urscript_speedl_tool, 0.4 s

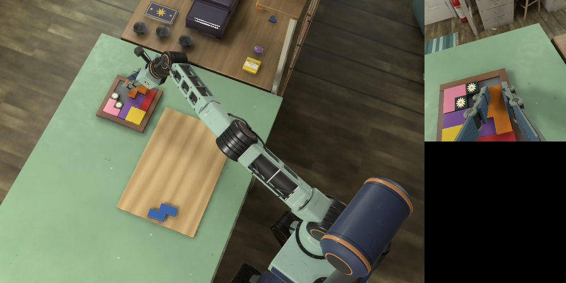R -214 1740 1051, -56 80 22, 36 0 93, 26. Base. Camera 2660, 4 90 43, 100 -4 0

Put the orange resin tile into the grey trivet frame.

speedl(in_tool([-0.010, 0.001, 0.015, 0.00, 0.00, 0.00]), a=5)
rq_move(224)
set_base([0.000, 0.000, 0.000])
